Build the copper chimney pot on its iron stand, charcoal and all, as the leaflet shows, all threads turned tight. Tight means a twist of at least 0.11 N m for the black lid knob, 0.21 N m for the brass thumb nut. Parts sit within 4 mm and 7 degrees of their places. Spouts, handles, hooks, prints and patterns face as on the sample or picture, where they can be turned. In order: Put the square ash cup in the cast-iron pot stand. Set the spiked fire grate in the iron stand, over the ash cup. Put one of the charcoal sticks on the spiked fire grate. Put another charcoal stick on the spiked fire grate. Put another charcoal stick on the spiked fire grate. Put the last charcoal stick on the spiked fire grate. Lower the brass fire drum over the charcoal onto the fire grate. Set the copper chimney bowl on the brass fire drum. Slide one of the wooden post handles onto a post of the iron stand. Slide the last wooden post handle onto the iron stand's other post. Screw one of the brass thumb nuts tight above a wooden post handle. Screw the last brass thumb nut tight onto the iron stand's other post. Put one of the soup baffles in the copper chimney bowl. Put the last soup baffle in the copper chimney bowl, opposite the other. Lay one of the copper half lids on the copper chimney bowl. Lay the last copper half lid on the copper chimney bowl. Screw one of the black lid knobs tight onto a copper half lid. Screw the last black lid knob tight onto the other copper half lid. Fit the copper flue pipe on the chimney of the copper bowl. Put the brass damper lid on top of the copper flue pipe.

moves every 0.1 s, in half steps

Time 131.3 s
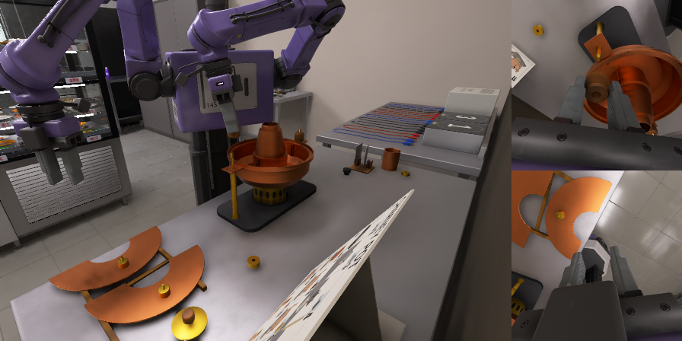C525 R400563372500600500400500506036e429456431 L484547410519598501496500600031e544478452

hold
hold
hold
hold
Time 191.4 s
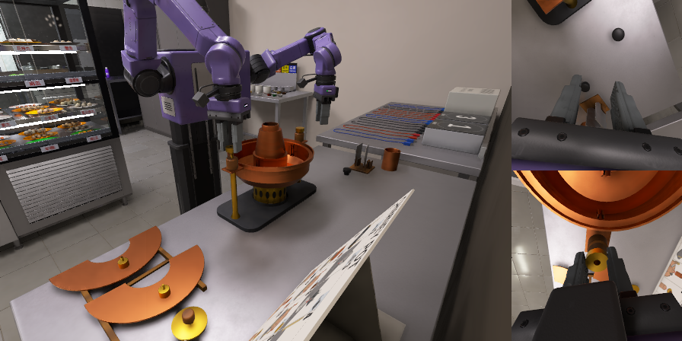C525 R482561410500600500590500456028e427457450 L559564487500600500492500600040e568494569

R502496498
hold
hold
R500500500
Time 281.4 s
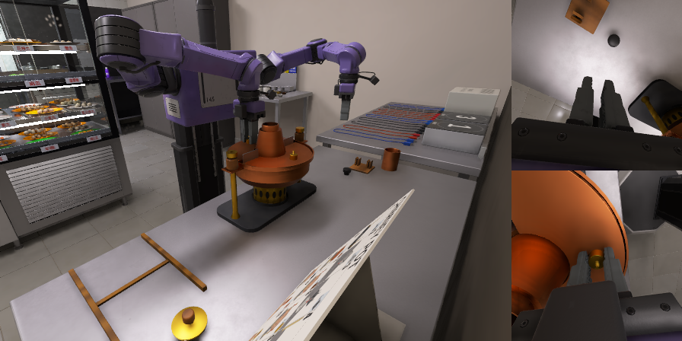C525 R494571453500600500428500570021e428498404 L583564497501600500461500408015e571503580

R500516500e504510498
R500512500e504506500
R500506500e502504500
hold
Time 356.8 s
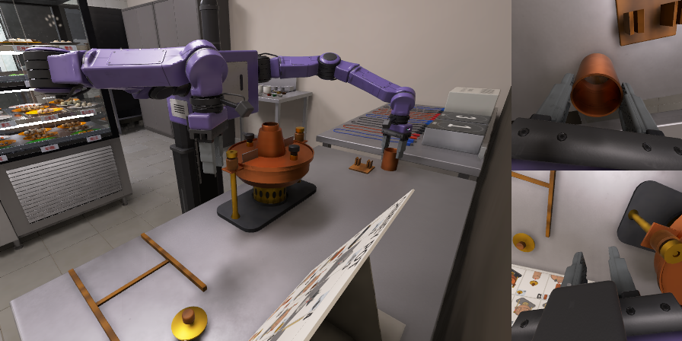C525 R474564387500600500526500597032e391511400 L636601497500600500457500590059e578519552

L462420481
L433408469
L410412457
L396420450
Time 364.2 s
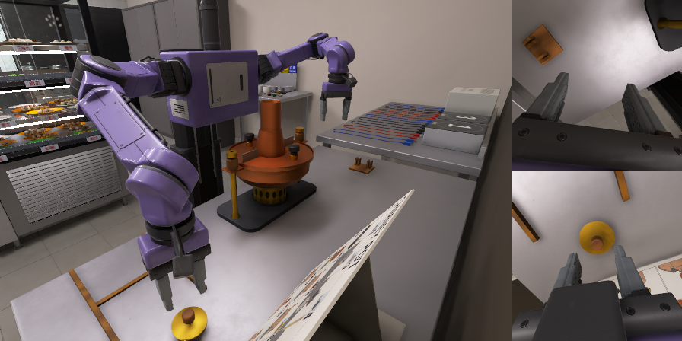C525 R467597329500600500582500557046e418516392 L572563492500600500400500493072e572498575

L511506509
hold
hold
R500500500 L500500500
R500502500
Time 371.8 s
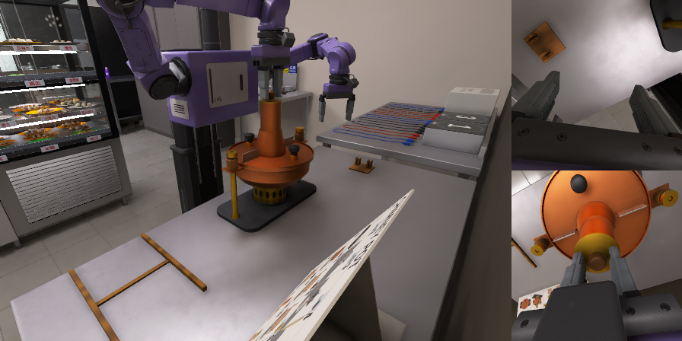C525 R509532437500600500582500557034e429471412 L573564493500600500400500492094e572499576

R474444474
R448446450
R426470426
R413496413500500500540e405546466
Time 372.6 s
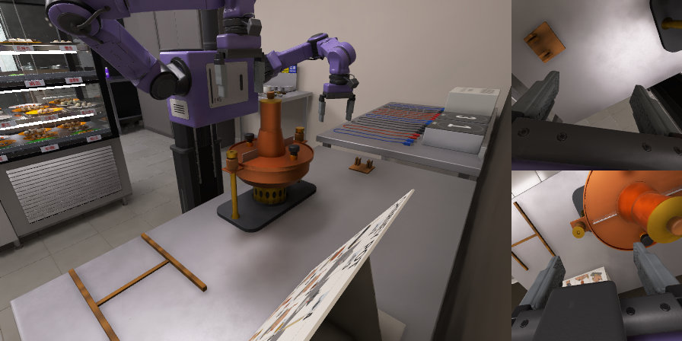C525 R488528416501600501582499557094e405481406 L573564493500600500400500492094e572499576

R408552409
R408552409e418608483
R408552411e425616488
R408554409498500502500
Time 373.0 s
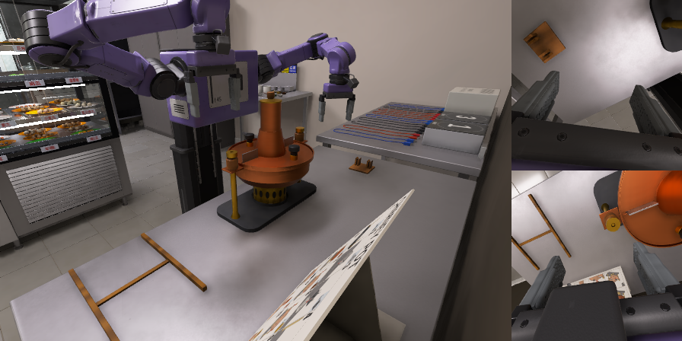C525 R474536402501600501582499557094e391498403 L573564493500600500400500492094e572499576

R408554409
R410552409
R410552411
R413550415
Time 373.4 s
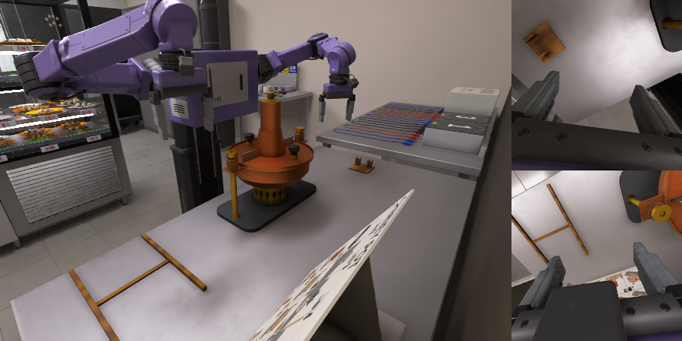C525 R459545387501600501582499557094e381515405 L573564493500600500400500492094e572498576

R426544426
R441534443
R465520465
R483510483
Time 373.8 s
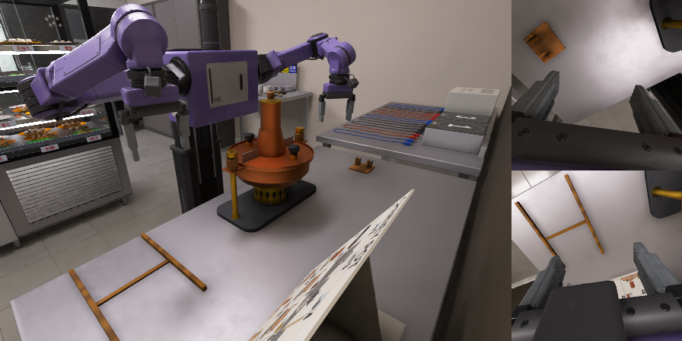C525 R449551377501600501582499557094e377526409 L573564493500600500400500492094e572498576

hold
hold
hold
hold
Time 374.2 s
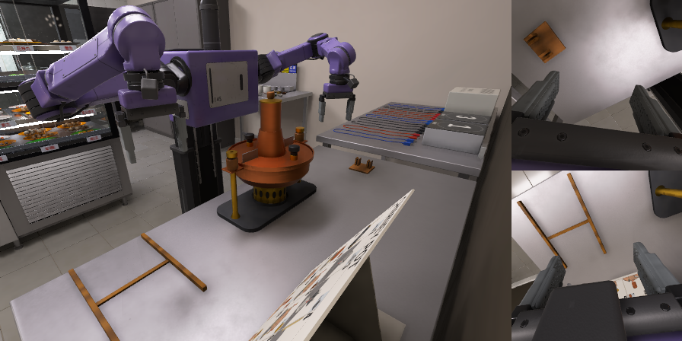C525 R448551377500600500582500557094e377526409 L573564493500600500400500492094e572498576

hold
hold
hold
hold
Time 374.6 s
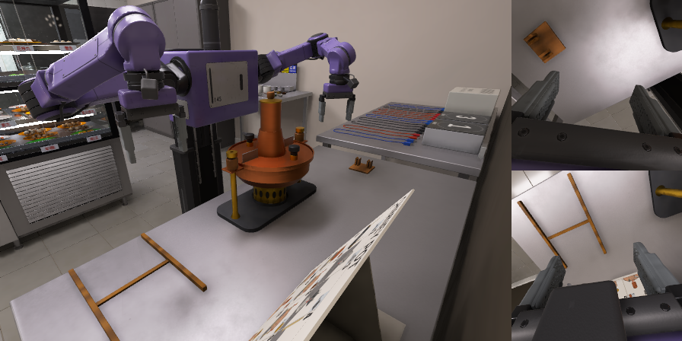C525 R448551377500600500582500557094e377526409 L573564493500600500400500492094e572498576

hold
hold
hold
hold
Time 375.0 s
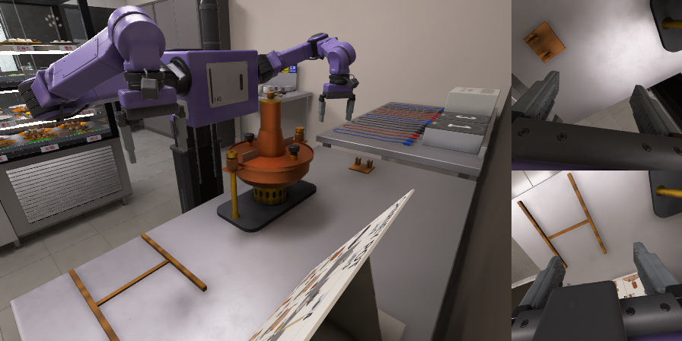C525 R448551377500600500582500557094e377526409 L573564493500600500400500492094e572498576

done
